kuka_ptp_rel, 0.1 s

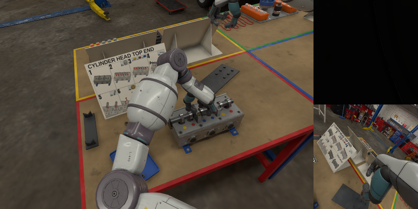R joints 152 51 -87 92 89 -82 31, 797 -257 363, -1 0 -100, 98 20 -1, 13, tips 24 35 134, 26 82 135, 9 55 92. L joints 121 33 -70 97 127 -100 -74, 619 40 155, 0 -1 -100, 84 55 -1, 7, tips 24 -39 134, 26 -77 136, 9 -55 89. Torso joints 322. Base. Camera 303 428 752, 58 -35 -73, -59 -80 -9

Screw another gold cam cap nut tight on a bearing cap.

R: GRIP(13.3)
L: PTP_REL {A1 -0.01, A2 -0.05, A3 0.00, A4 -0.02, A5 -0.01, A6 0.02, A7 0.02}
L: GRIP(6.6)
